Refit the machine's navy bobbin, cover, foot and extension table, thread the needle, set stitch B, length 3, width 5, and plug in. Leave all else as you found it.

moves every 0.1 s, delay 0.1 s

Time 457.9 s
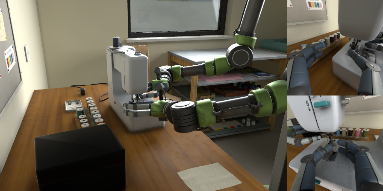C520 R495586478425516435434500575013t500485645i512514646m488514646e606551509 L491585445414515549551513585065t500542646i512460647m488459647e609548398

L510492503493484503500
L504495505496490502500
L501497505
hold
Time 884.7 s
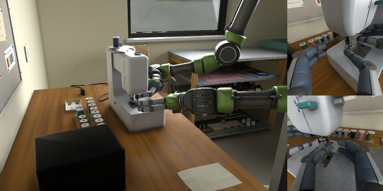C520 R490586478435517426425500566013t500484646i512514646m488514646e593548512 L499585450407523529534521592043t500530645i512471646m488471647e628551398

L505500507503504499500t500495500i500505500m500505500
L505500507503504499500t500495500i500508500m500509500
L505500508503504499500t500495500i500505500m500505500
L504500508503504499500t500495500i500505500m500505500
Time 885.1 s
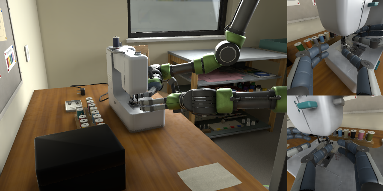C520 R490586478435517426425500566013t500484646i512514646m488514646e593548512 L500586452409523534538518591032t500525645i512476646m488476647e627551399

L504500508503504499500t500495500i500505500m500505500
L504499508503504499500t500495500i500508500
L503500509502504499500t500495500i500505500m500505500
L502500510t500495500i500505500m500505500
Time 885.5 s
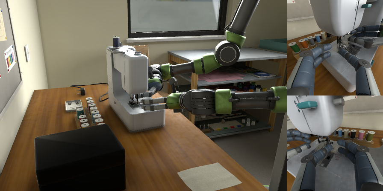C520 R490586478435517426425500566013t500484646i512514646m488514646e593548512 L502586455411523538542514590018t500518645i512484647m488483647e626551399

L500500510502503499500t500495500i500505500m500505500
L499501510t500495500m500505500
L498501509501502500500t500495500i500505500m500505500
L498501507t500495500i500505500m500505500
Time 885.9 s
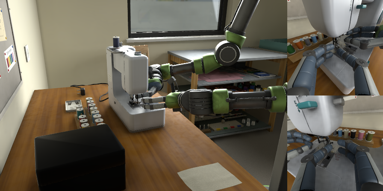C520 R490586478435517426425500566013t500484646i512514646m488514646e593548512 L501586458412523541545512589006t500512645i512489647m488489647e625551399

L497500504t500495500i500505500m500505500
L496499502500500500500t500495500i500505500m500505500
L495500501500499500500t500497499i500502499m500503499
L494500500t500494497i500505498m500505498
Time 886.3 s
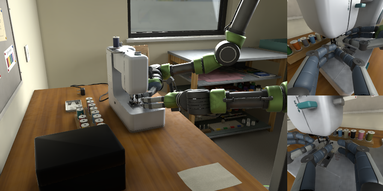C520 R490586478435517426425500566013t500484646i512514646m488514646e593548512 L500586460412523542545512588000t500506645i512495647m488494647e623551400

L495500499499502499500t500492496i500507497m500507497
L496499497499506499500
L496499496498509498500t500499500i500501500m500501500
L496499496498511498500i500501500
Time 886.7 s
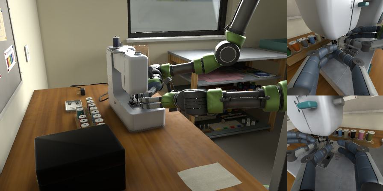C520 R490586478435517426425500566013t500484646i512514646m488514646e593548512 L498587459414524544548513587000t500504644i512497646m488496646e621550400

L497500496
L498500497t500496499i500503499m500503499
L498499497501502500500
L498499498502500501500
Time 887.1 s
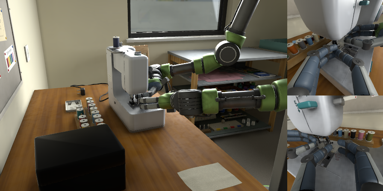C520 R490586477435517426425500566013t500484646i512514646m488514646e593548512 L497587458418526551555513582000t500504644i512497646m488496646e616550400

L499499498503500501500i500503499m500503499
L499499498503500502500t500496498
L499499498503500502500
L498500498503499502500
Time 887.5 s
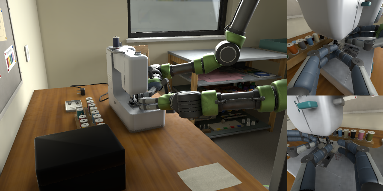C520 R490586478435517426425500566013t500484646i512514646m488514646e593548512 L497587458418524552555511583000t500504645i512497646m488497646e616549400

hold
L499499498
L500499497
L501498496
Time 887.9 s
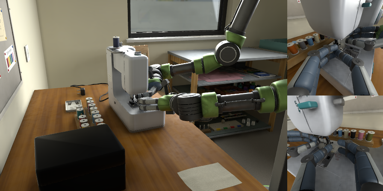C520 R490586478435517426425500566013t500484646i512514646m488514646e593548512 L497587458417522552555510583000t500504645i512498646m488497646e615549400

L502498495
L504498493
L506499492502501502500
L509500491505502504500t500496498
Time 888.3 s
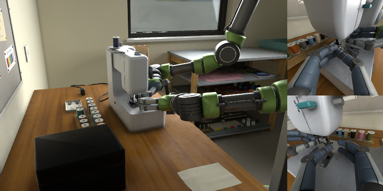C520 R490586478435517426425500566013t500484646i512514646m488514646e593548512 L497586456417521552554510583000t500504645i512498646m488497646e616549400

L510501491507503506500t500497499i500502499
L511501491508503506500t500496499
L510500491508503507500t500496498i500503498
L510500491508502506500t500496498i500503499
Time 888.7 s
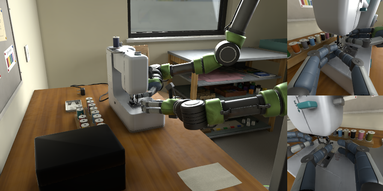C520 R490586477435517426425500566013t500484646i512514646m488514646e593548512 L500587454418513555556507582000t500504645i512497646m488497646e617550399

L507499493
L505499495503501503500t500499500i500501500m500501500
hold
Lt500500499i500500499
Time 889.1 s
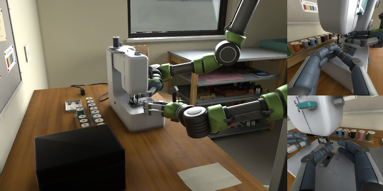C520 R490586478435517426425500566013t500484646i512514646m488514646e593548512 L502587452418506557557505582000t500504645i512497646m488496647e617550398

L501499500t500500499i500499500m500501500
Lt500499500i500500499
Lt500498500i500501500m500502499
hold
Lt500499499i500501500m500501499
hold
hold
Lt500498499m500502499
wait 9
Li500502499
hold
hold
hold
hold
hold
hold
hold
hold
L501499500501500500500
hold
hold
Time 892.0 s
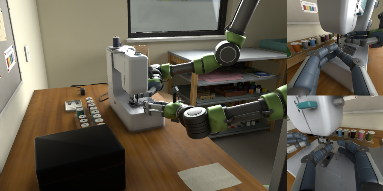C520 R490586478435517426425500566013t500484646i512514646m488514646e593548512 L502587452418506557558506582000t500505645i512497646m488497646e617550398

hold
Li500501499
hold
Li500501500
hold
hold
L501499499499500500500
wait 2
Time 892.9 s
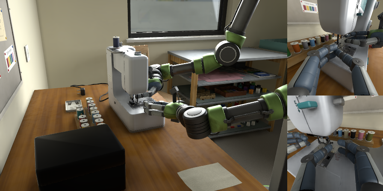C520 R490586478435517426425500566013t500484646i512514646m488514646e593548512 L502586452418506557558505582000t500504645i512497646m488497646e617550398

L501500500
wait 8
Lt500499499
hold
hold
R506498498503501498500t500501499 L500499498500501501500
R511498496506503495500 L499499497500502501500t500498500
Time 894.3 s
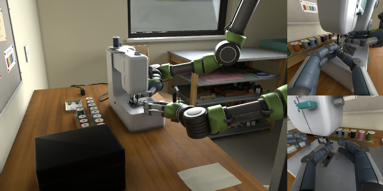C520 R490586478435517426425500566013t500484646i512514646m488514646e593548512 L502587452418506557558506582000t500505644i512497646m488497646e617550398

R515497494508505493500t500504499i500498500m500498500 L498499496500503501500
R516497493508506492500t500501500 L498499496500504500500
R514498492508506492500t500504499i500496499m500496499 L498499496501504500500
R512499490508506492500t500500501i500499500m500499500 L497499496501504500500i500500499
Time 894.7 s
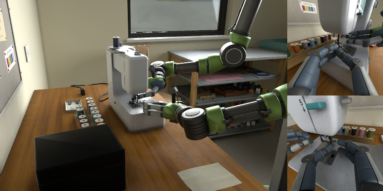C520 R493586476433526430428500569009t500487645i512513646m488513646e600550510 L501587451420505560560506580000t500505645i512497646m488497646e615549398

R509499488509506491500t500503499i500497499m500498499 L497499497501504500500t500499500m500501500
R508499487508506491500t500498501i500501501m500502501 L497499497500504500500
R507499488506505494500t500499501i500500501m500501501 Lt500499499i500501500
R506500489 L499499498m500502499
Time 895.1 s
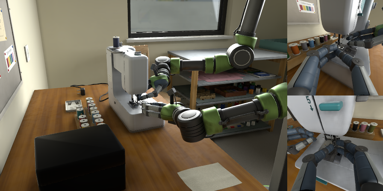C520 R496586473432538438432500574006t500489645i512511646m488511646e607551508 L500587450423505563563505577000t500504645i512496646m488496647e612549398

R504500490
R503500490
R502500492 Lt500498499m500502499
R502500494
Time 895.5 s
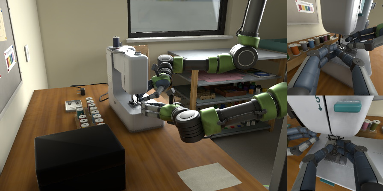C520 R497586470431542441434500575008t500487646i512512647m488513647e609551507 L500587450423505564564505576000t500505644i512496646m488497646e611548398

R502500495
R502499495
R502499496
R502499496
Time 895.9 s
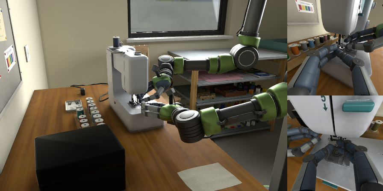C520 R498586468431542441434500575008t500487646i512512647m488513647e610551507 L500587450423505564564505576000t500505644i512496646m488497646e611548398

hold
R501499497
R501499497
R502499497
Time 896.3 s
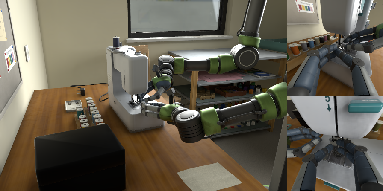C520 R498586467431542441434500575008t500487646i512512647m488513647e610551507 L500587450423505564564505576000t500505644i512496646m488497646e611548398

hold
R502500498
R501500498
R501500498 Li500502499
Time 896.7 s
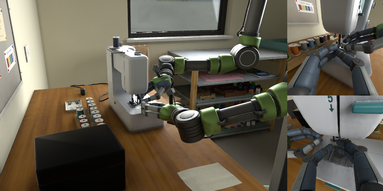C520 R498586466431542441434500575008t500487646i512512647m488513647e610551506 L500587450423505564564505576000t500505644i512496646m488497646e611548398

R501499498
hold
Li500501500
hold
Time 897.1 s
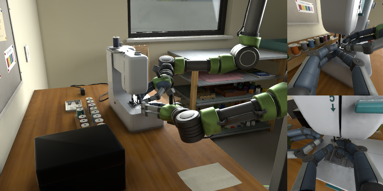C520 R498586466431542441434500575008t500487646i512512647m488513647e610551506 L500587450423505564564505576000t500505644i512497646m488497646e611548398

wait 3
R502499499
R502500498
R502500497500500499500
R502500497
R504499500
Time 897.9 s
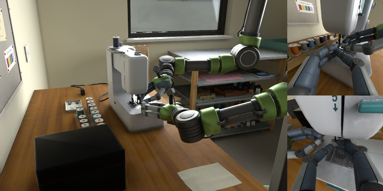C520 R498586465432542441434500575008t500487646i512512647m488513647e611551506 L500587450423505564564505576000t500505644i512497646m488497646e611548398

R506498503
R505498507
R503499509
R500499510
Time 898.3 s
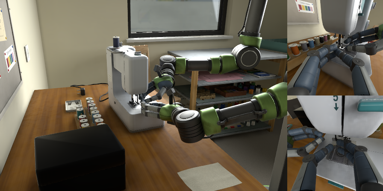C520 R500586466432543441434500575008t500487646i512512647m488513647e612551506 L500587450423505564564505576000t500505644i512497646m488497646e611548398

R499499510
R497499508
R497499507
R496500505
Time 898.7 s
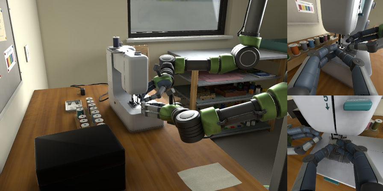C520 R499586469432543440434500575008t500487646i512512647m488513647e611551507 L500587450423505564564505576000t500505644i512497646m488497646e611548398

R496499505
hold
hold
hold
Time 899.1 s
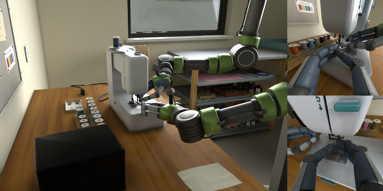C520 R498586470432543440434500575008t500487646i512512647m488513647e609551507 L500587450423505564564505576000t500505644i512497646m488497646e611548398

hold
Li500502499
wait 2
R500500503498499503500 L500499500500501501500t500499500i500501500m500501500
R499500507496498506500 L500498499499501501500t500503500i500498500m500498500
R499501510494498508500 L499498499t500510501i500491501m500491501
R499500511492497509500i500501500 L499498499498501501500t500506500i500494500m500494500
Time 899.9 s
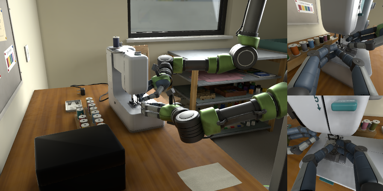C520 R497586471431540439434500575008t500487646i512512647m488513647e609551507 L500586450424505564565506576000t500505645i512496646m488496646e610548398

R498500511492497508500 L499498499498502501500t500511500i500488500m500488500
R496500510492496508500t500499500 L499497499498502502500t500504500i500495500m500495500
R495500509492496508500 L498497499t500509500i500490500m500490500
R495500508492496508500 L497497500498501502500t500505500i500495500m500495500
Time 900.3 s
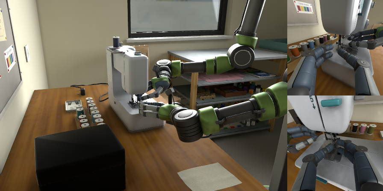C520 R497586474430530435432500573008t500487646i512512647m488513647e606551508 L499586449424505565566508575010t500515645i512487646m488487646e609548398

R495500508492496508500 L497497500498501502500t500507500i500492500m500492500
R495499509492496508500i500501500m500501500 L497497501498501503500i500495500m500495500
R495499508492496508500 L497496501498501503500t500506500i500493500m500493500
R495499508492497508500 L497496501498500503500
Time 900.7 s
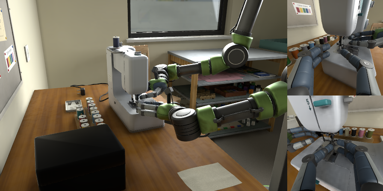C520 R495586477431518430429500570009t500486646i512513647m488513647e600550510 L498586449425505566566511574026t500522645i512480646m488479647e608547398

L497496500498500502500t500506500i500494500m500494500
R498499503497499503500 L497497500498500502500
L497497500498501503500t500506500i500494500m500494500
L497496500498501503500
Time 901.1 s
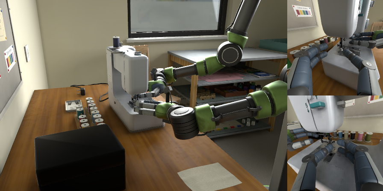C520 R493586479433507426426500568010t500486646i512513647m488513647e595549512 L497585450425504566566514574040t500529645i512472646m488472647e607547398

R501499500 L497496500498501503500t500506500i500494500m500494500
L496496500498501502500
L496496501498500502500t500506500i500494500m500494500
L496496501498500502500m500496500
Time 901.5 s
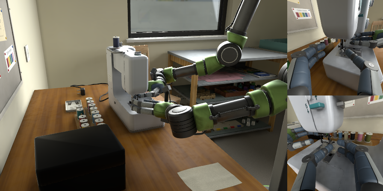C520 R493586479433507426426500567010t500486646i512513647m488513647e595548512 L495584450426504567567518572052t500535645i512466646m488466647e606547398

L496495504498501503500t500505500i500495500m500495500
L495495507i500496500m500496500
L495494509499501503500t500504500i500495500m500495500
L494495510499501502500t500504500m500496500
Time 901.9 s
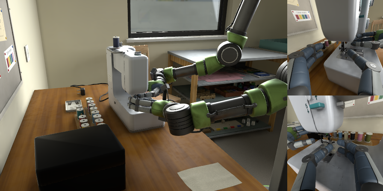C520 R493586479433507426426500567010t500486646i512513647m488513647e595548512 L494583451426503567566521572061t500540645i512462646m488462647e604546398

L494494510499501502500t500504500i500496500m500496500
L493494510499501502500
L494495511
L494496512
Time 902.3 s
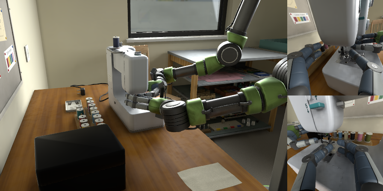C520 R493586479433507426426500567010t500486646i512513647m488513647e595548512 L492581454427502568567523571071t500545645i512457646m488457647e602545399

L495497512
L495497512
L496498508
L497498504
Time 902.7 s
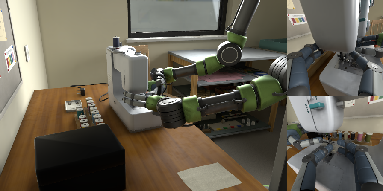C520 R493586479433507426426500567010t500486646i512513647m488513647e595548512 L490580458427502569567524570072t500545645i512456646m488456647e599544400

L497499501
L497499499
hold
L498499498
